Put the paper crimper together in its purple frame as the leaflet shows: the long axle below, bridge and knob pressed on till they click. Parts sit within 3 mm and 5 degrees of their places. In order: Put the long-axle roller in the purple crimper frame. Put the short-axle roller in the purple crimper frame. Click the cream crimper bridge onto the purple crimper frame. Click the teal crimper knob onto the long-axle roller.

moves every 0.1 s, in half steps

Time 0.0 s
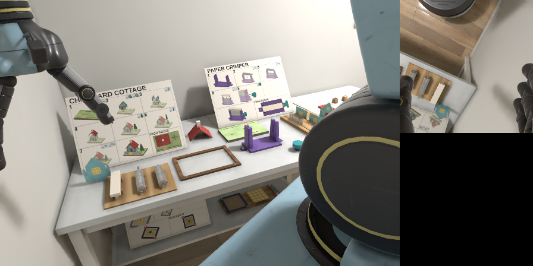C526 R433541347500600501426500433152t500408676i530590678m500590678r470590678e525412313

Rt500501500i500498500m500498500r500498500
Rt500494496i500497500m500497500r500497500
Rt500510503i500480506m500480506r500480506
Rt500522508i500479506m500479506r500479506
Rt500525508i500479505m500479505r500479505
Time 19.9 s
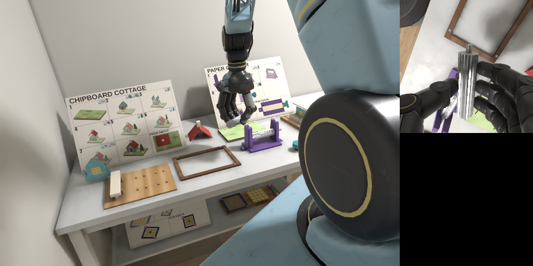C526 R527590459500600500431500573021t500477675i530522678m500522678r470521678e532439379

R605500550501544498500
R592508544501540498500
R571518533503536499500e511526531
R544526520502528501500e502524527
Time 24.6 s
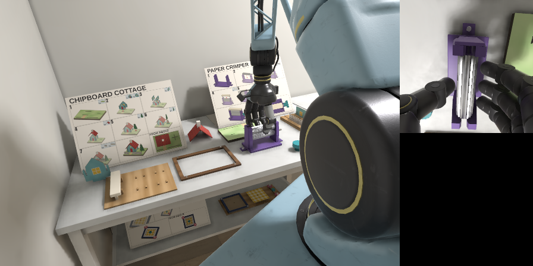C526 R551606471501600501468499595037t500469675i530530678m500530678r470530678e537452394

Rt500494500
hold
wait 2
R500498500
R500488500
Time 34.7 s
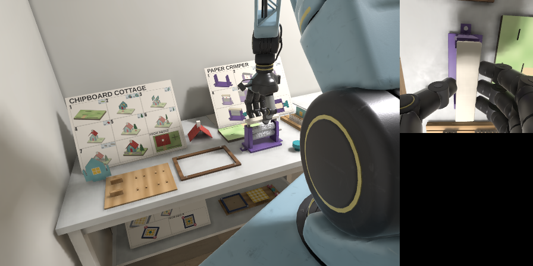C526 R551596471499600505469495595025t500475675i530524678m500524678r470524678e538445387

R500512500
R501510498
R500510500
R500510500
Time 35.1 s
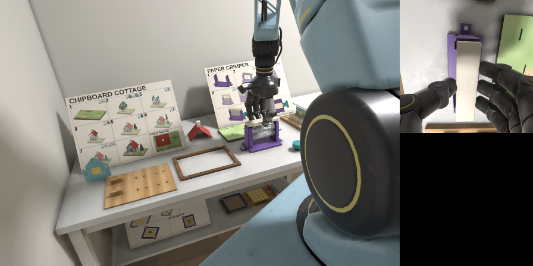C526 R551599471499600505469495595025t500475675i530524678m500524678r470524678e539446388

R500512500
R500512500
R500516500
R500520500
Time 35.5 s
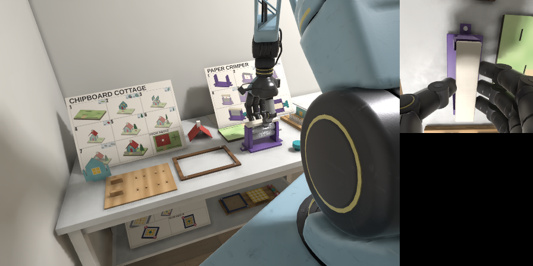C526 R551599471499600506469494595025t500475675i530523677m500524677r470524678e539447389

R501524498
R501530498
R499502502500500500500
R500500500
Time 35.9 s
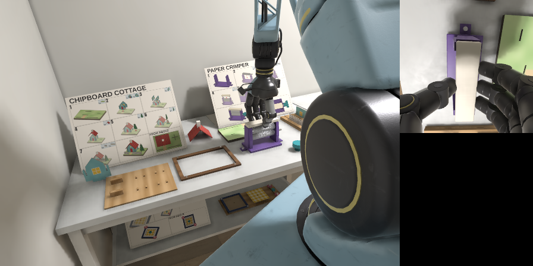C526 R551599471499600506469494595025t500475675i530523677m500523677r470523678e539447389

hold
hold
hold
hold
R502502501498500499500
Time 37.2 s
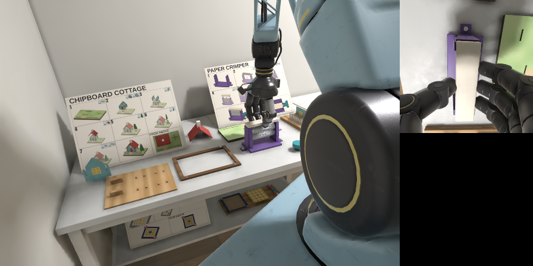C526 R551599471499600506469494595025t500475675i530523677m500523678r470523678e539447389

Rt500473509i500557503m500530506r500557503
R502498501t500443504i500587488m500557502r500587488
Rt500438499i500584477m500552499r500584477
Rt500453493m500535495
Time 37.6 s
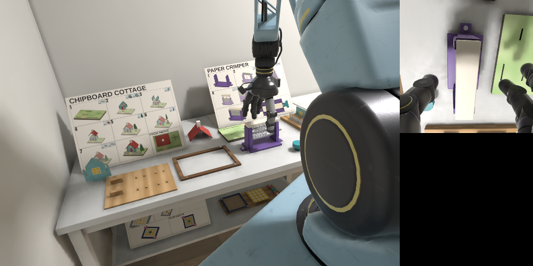C526 R551599471499600506469494595095t500443684i530588679m500562684r470588679e539446389

Ri500521486m500519495r500521486
Rt500489496i500509492r500509493
Rt500494497i500505496r500505496
R504494495502498501500t500500498m500497499
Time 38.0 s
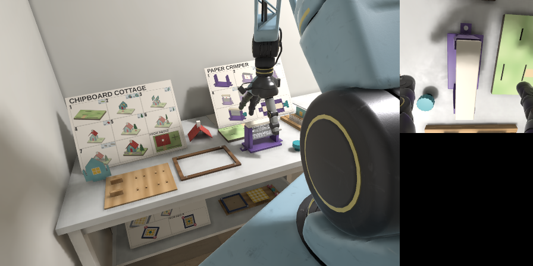C526 R551599471499600505469494595152t500409677i530623658m500589678r470623658e539446389

R510486487505490498500t500505499m500492500
R522476479509478495500t500509499m500490499r500501499
R531472472515464491500t500510500m500490500
R539476473520454489500t500510500m500490500
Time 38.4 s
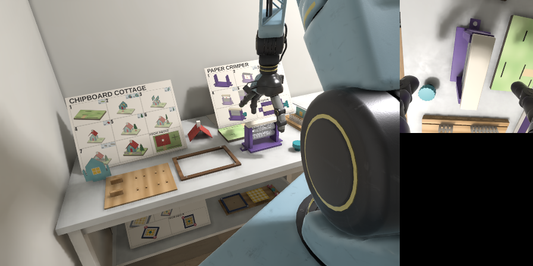C526 R555595467501599512455490589138t500417676i530625657m500578678r470624657e542441383

R538484477522448488500t500508500m500490500
R535490484522446488500t500507500m500489500
R533496488522448489500t500506500m500489500
R533496488522452489500t500507499m500489500
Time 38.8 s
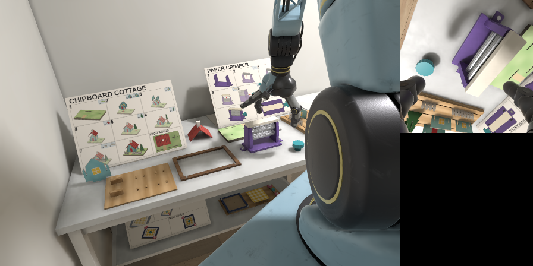C526 R563593464502596528424483563116t500426677i530625657m500566678r470625657e553435375

R528496490519458491500t500507499m500488500
R523498490516462492500t500508499m500488500
R521500491516466493500t500508500m500488500
R523500492515468495500t500509500m500489500
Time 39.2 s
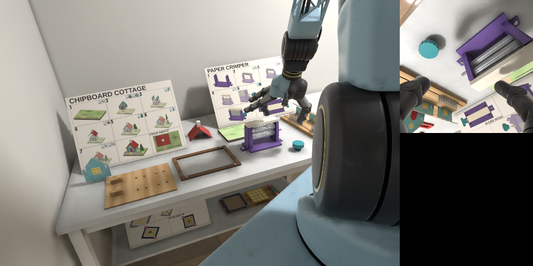C526 R568592462499592540408483536094t500434676i530625657m500552678r470625657e567433370

R523498492513468495500t500510500m500489500
R522500494514468493500t500510500m500495500
R523510490516466493500t500510500m500495500
R524518488516466493500t500509500m500495500
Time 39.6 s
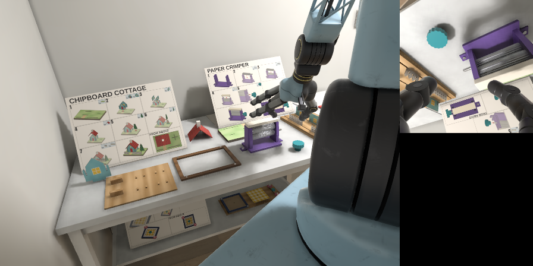C526 R572593461493588548402486511075t500445676i530625657m500543678r470625657e583435365

R529524486516464493500t500510500
R531540482518460494500t500511500m500497500
R536552480520458493500t500502500m500496499
R534558480518464494500t500510498i500497502m500483496r500496504
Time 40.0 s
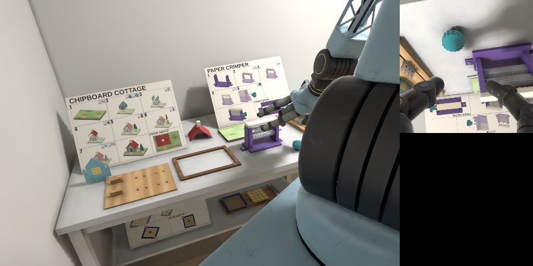C526 R579600458484582555402492482060t500455676i530625657m500538678r470625657e605444362

R525552482513472495500t500502500i500500499m500501500r500500501e584560496
R514538486510480497500t500504500e557544498
R512524492505488498500i500503497m500509502r500501499e536528497
R506512496i500503497r500501499e516514498
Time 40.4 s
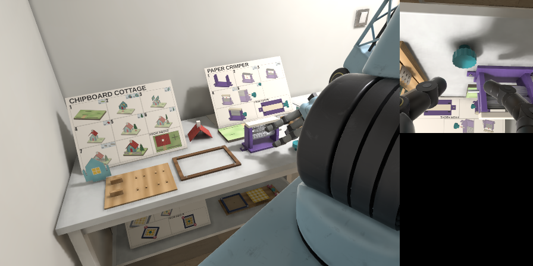C526 R583608455477579557406497466056t500458676i530620661m500537678r470623658e618454361

Rr500502498e504504500
Ri500503497
Ri500506494
R500504500
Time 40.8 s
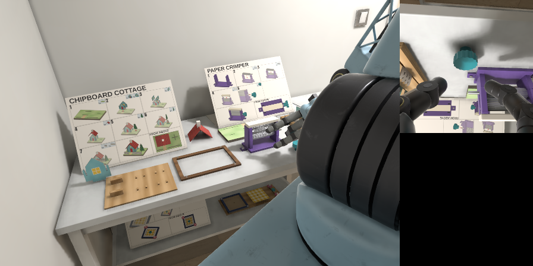C526 R583609455477579557406497466056t500459676i530618663m500538678r470623659e619454361

R500518500
R502534501
R500546500
R500548500
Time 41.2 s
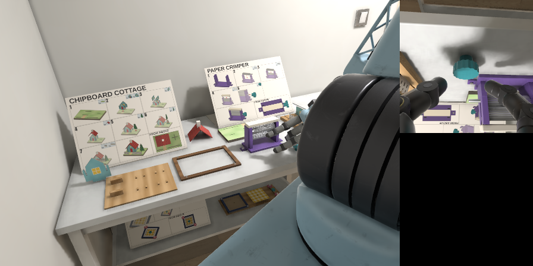C526 R583615455477579557406497466056t500459676i530619662m500538678r470623659e619458365

R500538500
R500524500
R501510498
hold
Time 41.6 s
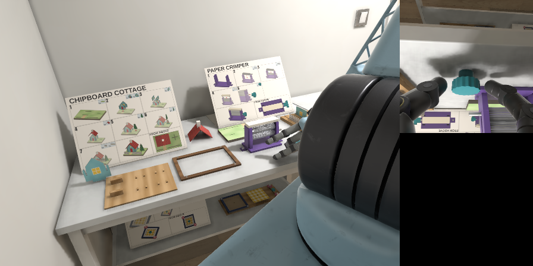C526 R583621455477579557406497466056t500459676i530619662m500538678r470623659e619462370

hold
hold
Rt500502500m500497500r500502498
Rt500506500m500494500
Rt500509500m500491500
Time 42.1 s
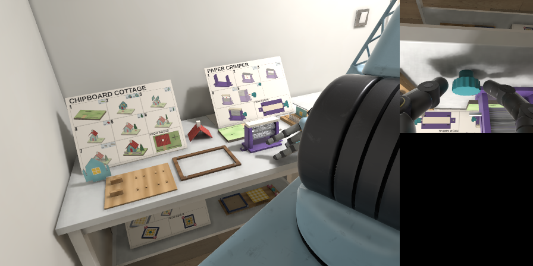C526 R583621455477579557406497466049t500462676i530619662m500535678r470622659e619462370

Rt500511500m500489500
Rm500498500
Rt500510498i500504496m500485496r500501499
Rt500520493i500501499m500466486r500498502
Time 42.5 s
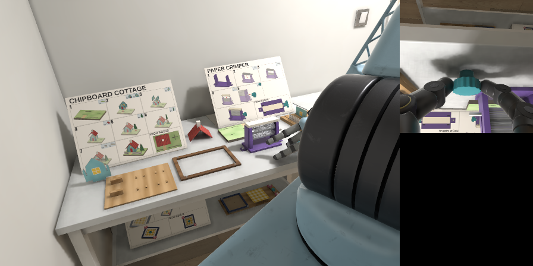C526 R583621455477579557406497466036t500469676i530618662m500529678r470621660e619462370

Rt500531486i500497502m500450473r500494505
R498494499i500495504r500492506
R499480502497502501500t500533486i500495504m500450473r500492506
R500458504491508505500t500532486i500497502r500494504
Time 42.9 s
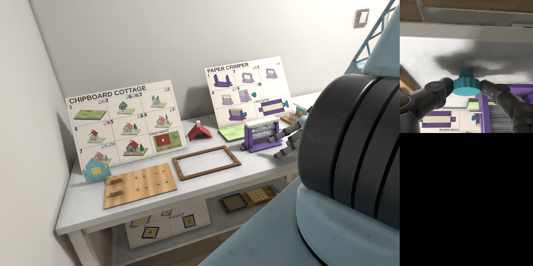C526 R583618455477580556406496468034t500471675i530611668m500528678r470610669e619461369

R503434510478518512500i500498501r500498501
R505418515466526519500
R505416519459532522500i500497502r500502498
R506426522456534523500i500495503
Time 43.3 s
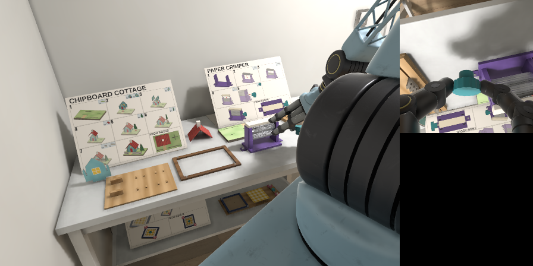C526 R584602458477588541403479490034t500471675i530608670m500528678r470603673e621454358

R506444526453534524500
R512464529453534524500
R517484533453534524500i500497502e501534544
R519500538453536524500e501548556
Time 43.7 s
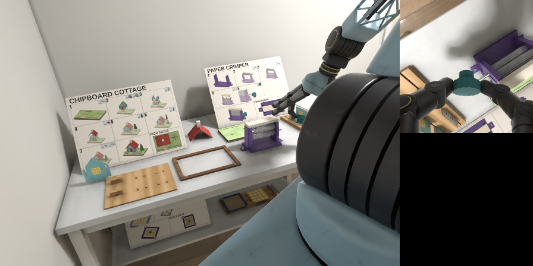C526 R587596463469593518409465523034t500471675i530603673m500528678r470602674e622457361

R520516541453536524500
R525526540456534523500i500500499
R525528538456534523500
R525528538456534523500i500500499
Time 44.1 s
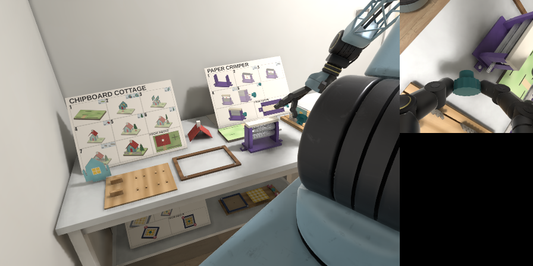C526 R591600471455589497426464557034t500471675i530602673m500528678r470602674e623472375

R525530538454534522500i500495502r500506496
R523530538455534520500i500493503
R515530537457534521500
R504532532459534522500
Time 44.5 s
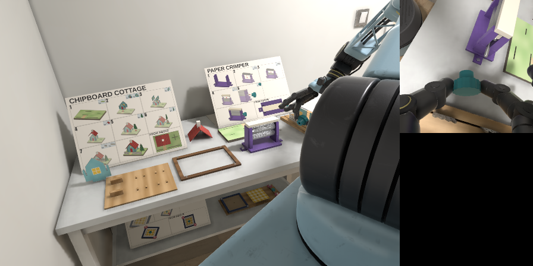C526 R595606478439578484448477582034t500471675i530596675m500528678r470603673e623493388

R486534524461532521500
R465534516465528518500
R451530510470524516500
R450526506476518512500
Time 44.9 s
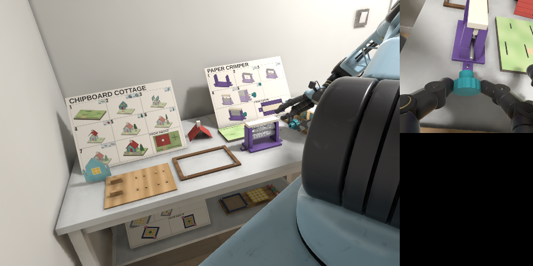C526 R587612481427565479467493594034t500471675i530596676m500528678r470603673e621510396

R463518500484512507500
R475510498491508505500
R487502499
hold
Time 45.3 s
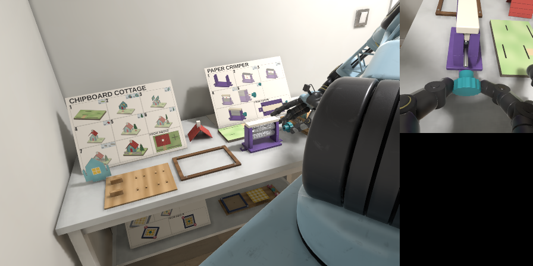C526 R583614481424561479472498596034t500471675i530596676m500528678r470603673e620513397

hold
hold
hold
R495500496
R492500493
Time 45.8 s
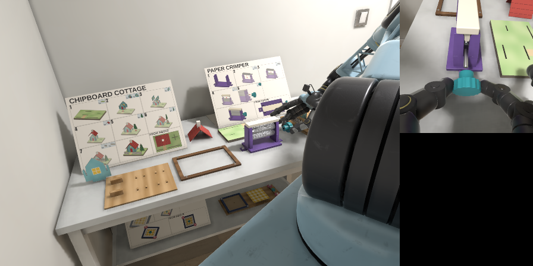C526 R582614481424561479472498596034t500471675i530596676m500528678r470603673e620513397

R490500492
R492500494500502500500
R489500495
R489500495
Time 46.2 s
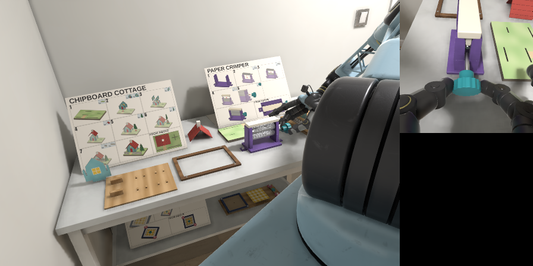C526 R580614480424561480473498596034t500471675i530596676m500528678r470603673e621511397

R488500497
R488500497
R489500495
R489500495
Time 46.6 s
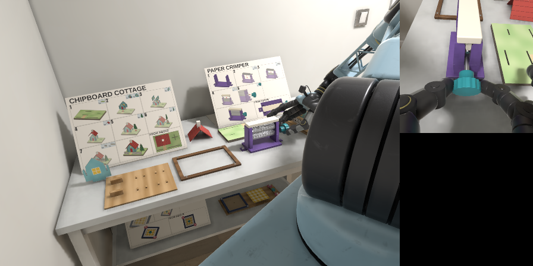C526 R578614479424561480473498596034t500471675i530596676m500528678r470603673e621510396

R491498496
R489498495
R489498495
R489500495
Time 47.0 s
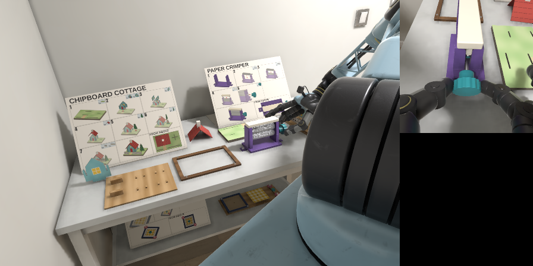C526 R576614478424561480473498596034t500471675i530596676m500528678r470603673e620509396

R488500497
R486500497
R484498496
R481498494
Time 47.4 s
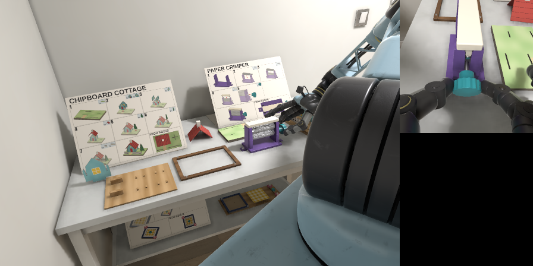C526 R575614478424562480473498596034t500471675i530596676m500528677r470603673e620507396

R498500499500500500500
R500500500
hold
hold
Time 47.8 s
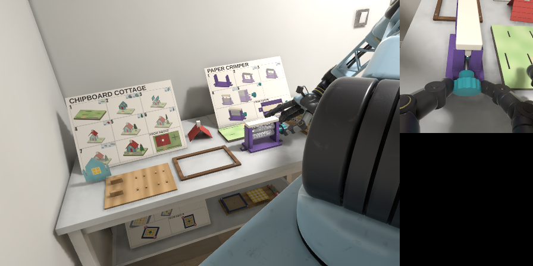C526 R575614478424562480473498596034t500471675i530596676m500528678r470603673e620508396

hold
R498500499
R498500499499498502500
R500500500
R504500502
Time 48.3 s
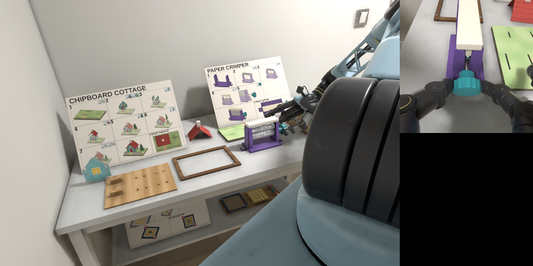C526 R576614478424561479472498596034t500471675i530596676m500528678r470603673e620509396

R506498500
R508498501
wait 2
Rt500517494m500472490r500503498
R502500501t500500499m500499500r500501500
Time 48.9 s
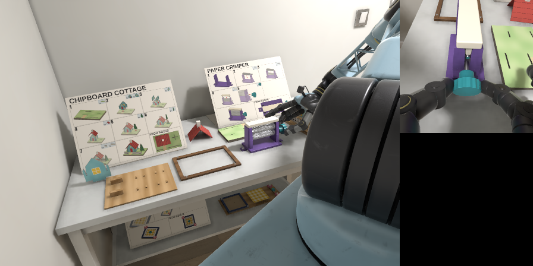C526 R576614478424561479472498596034t500471675i530596676m500528678r470603674e620509396

Rt500499500m500500501
R503498499m500501500
R514490503t500501500
R526478506t500499500i500502499m500500499
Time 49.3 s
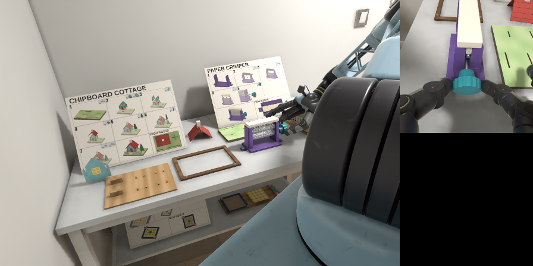C526 R577614478424561479472498596039t500469675i530596676m500531679r470603673e620509396

R535452510t500495500i500505498m500504499r500503498
R539430511t500493500i500517491m500507499r500512492
R532410511t500494501i500520488m500506500r500513491
R522406509i500518488r500511492
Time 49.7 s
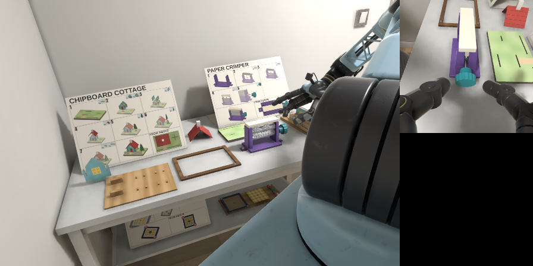C526 R585601481424561480473498596049t500463675i530609669m500536678r470613667e621504395

R515412506i500513490r500507495
R509432504i500509493
R507456503i500506495r500505496
R504472502r500507494
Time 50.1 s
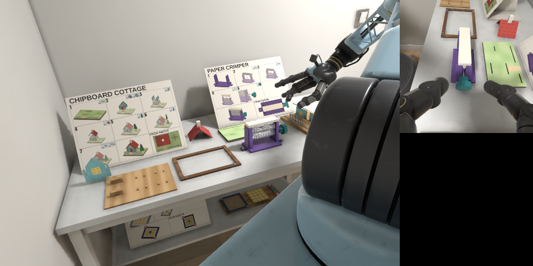C526 R587586482424562480473498596052t500462676i530623658m500537678r470619662e620496393

R502486501
hold
hold
R500500500
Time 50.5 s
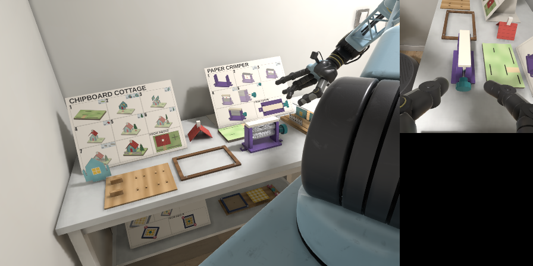C526 R587584482424561479472498596052t500462676i530624657m500537678r470624658e619496393

hold
hold
hold
hold
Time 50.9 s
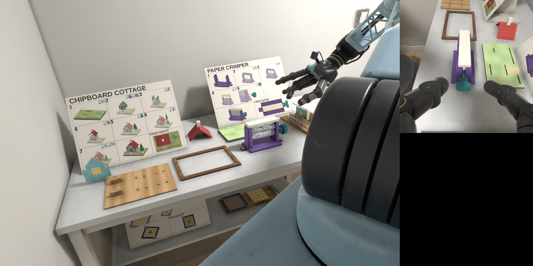C526 R587584482424561479472498596052t500462676i530624657m500537678r470624657e619496393

hold
hold
hold
hold
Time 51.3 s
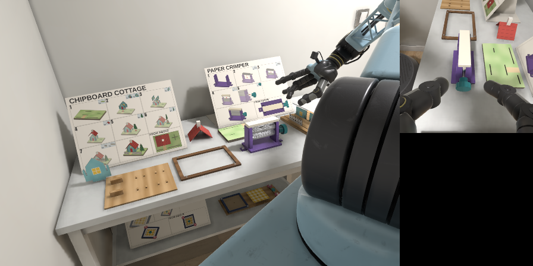C526 R587584482424561479472498596052t500462676i530624657m500537678r470624657e619496393

done
